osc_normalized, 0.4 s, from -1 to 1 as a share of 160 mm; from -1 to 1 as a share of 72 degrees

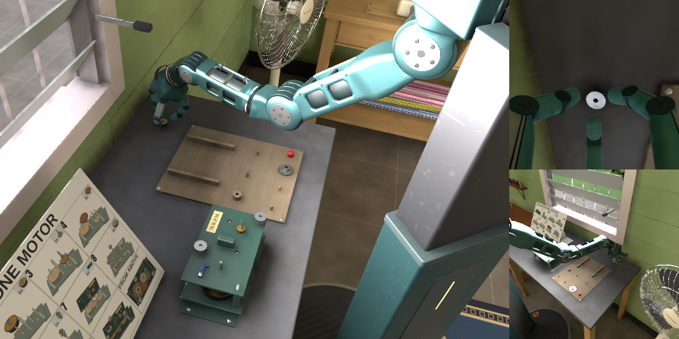R 602 353 30, 18 15 -97, -92 -34 -22, 38, tips 0 -27 152, 24 14 153, -23 14 152. Base. Camera -456 617 892, 63 -34 -70, -40 -91 9

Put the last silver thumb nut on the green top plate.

[0.005, 0.006, -0.121, 0.000, 0.000, 0.000, 0.65, 0.000, 0.055, 0.000, -0.032, -0.018, 0.000, 0.024, -0.011, 0.001, 0.000, 0.000, 0.000]
